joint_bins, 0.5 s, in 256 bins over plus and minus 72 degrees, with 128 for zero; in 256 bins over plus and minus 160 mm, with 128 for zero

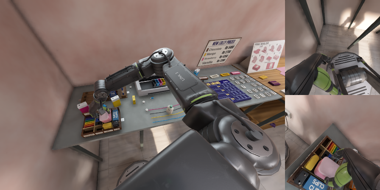R joints 93 20 -113 92 85 -44 2, 481 -4 899, 4 -25 -97, 32 92 -22, 52, tips 15 11 124, 23 78 125, 6 78 125, -10 43 56, -22 42 51. L joints -44 12 5 107 42 -55 7, 110 187 631, -40 -54 -74, -85 -8 52, 96, tips 15 12 123, 21 -106 124, 4 -106 125, -13 -107 122, -28 -104 102. Torso joints 451. Base. Head -33 48. Camera 87 -42 1419, 56 -36 -74, -54 -84 0

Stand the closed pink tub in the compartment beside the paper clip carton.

126 129 126 130 124 133 132 97 129 132 128 128 126 128 128 126 128 127 128 128 127 128 128 128 128 128 127 128 128 128 255 128 128 128 128 128 128 128 128 128 128 128 128 128 128 128 130 128 128 128 128 128
